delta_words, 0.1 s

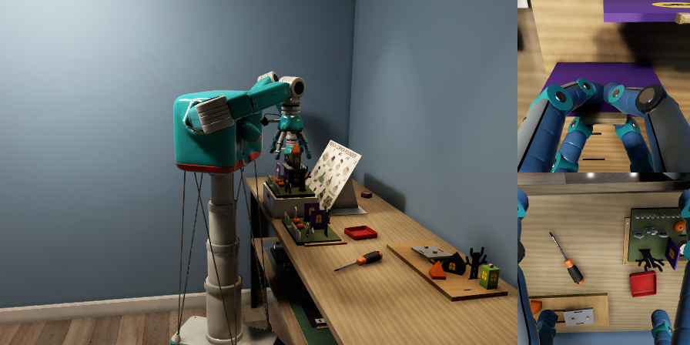R 104 294 1513, 0 100 1, 60 -1 80, 126, tips 0 -73 123, 72 0 123, 0 72 123, -72 0 123. L 180 574 2520, -1 100 0, -81 -1 58, 5, tips 0 7 123, 8 0 123, 0 -11 123, -11 0 122. Base. Camera 658, 0 23 97, 100 0 0

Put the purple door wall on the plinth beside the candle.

R right 0t500500500 L left 1 up 2 close 5t500490495i486500492m500515491r513500493 B500500500
